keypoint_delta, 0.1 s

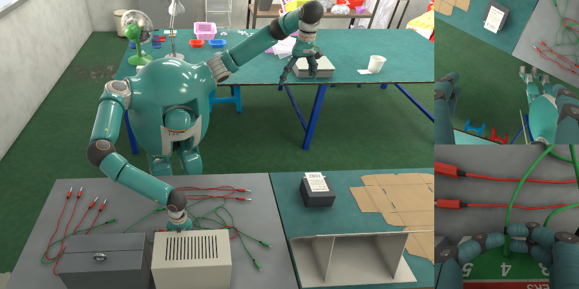R -116 1015 600, 1 100 -8, 99 0 11, 2, tips 0 -11 129, 12 9 129, -12 9 131. L 315 530 1012, 0 100 0, -89 0 -45, 126, tips 0 75 145, 12 -74 147, -12 -74 147. Base. Camera 1052, 1 65 76, 100 -2 0

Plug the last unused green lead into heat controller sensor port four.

R500498484506500498497500497t500524480i500481487m500477485 L501501497499499500499499500
